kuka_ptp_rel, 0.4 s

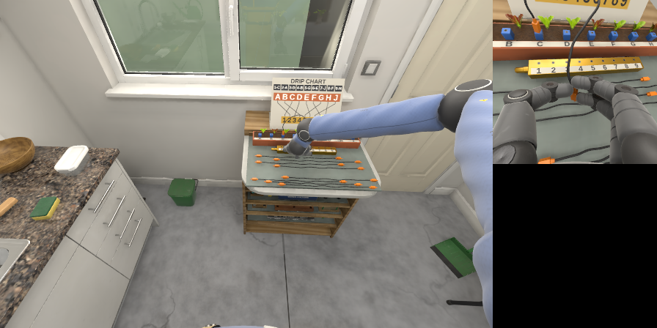R joints 86 32 -121 89 -42 -45 -120, 970 -261 935, 66 -22 -72, -21 -97 10, 0, tips 0 -14 159, 15 3 159, -15 13 160. Torso joints 897. Base. Camera 138 -6 1713, 68 2 -73, 2 -100 0

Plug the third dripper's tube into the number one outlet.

PTP_REL {A1 -8.15, A2 -9.78, A3 3.94, A4 -9.99, A5 1.21, A6 -26.97, A7 12.00}
SET_thumb({thumb_x 0.0, thumb_y 1.2, thumb_z -0.4})
